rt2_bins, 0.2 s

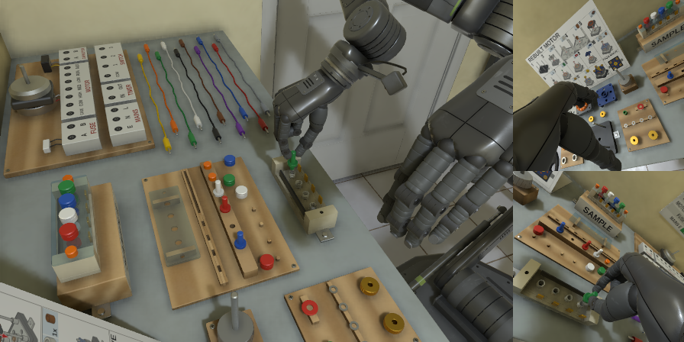R 491 -266 77, 8 -1 -100, 97 -23 8, 0, tips 15 37 124, 16 57 125, 7 44 65, -10 41 58, -22 41 52. L 530 12 240, 0 0 -100, -100 0 0, 96, tips 15 12 123, 21 -106 124, 4 -106 125, -13 -107 122, -28 -104 102. Camera 825 158 517, -39 -63 -67, -86 51 2

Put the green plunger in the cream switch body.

0 126 127 127 128 128 128 255 128 128 128 128 128 128 128 128 128 128 128 128 128 128 128 128 128 128 128 128 128 0 128 128 128 128 128 128 128 128 128 128 128 128 128 128 128
